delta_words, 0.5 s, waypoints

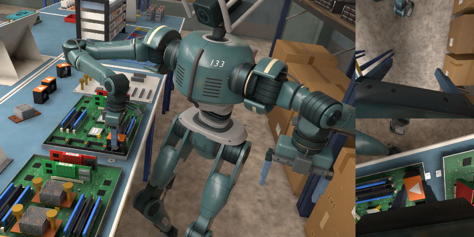R -143 619 879, 0 100 0, -9 0 -100, 37. L 315 461 526, 0 100 0, 94 0 -35, 110. Base. Camera 679, 6 50 86, 99 -12 0

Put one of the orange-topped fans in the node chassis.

R down 12 tipright 1 close 37 L right 0 cw 1
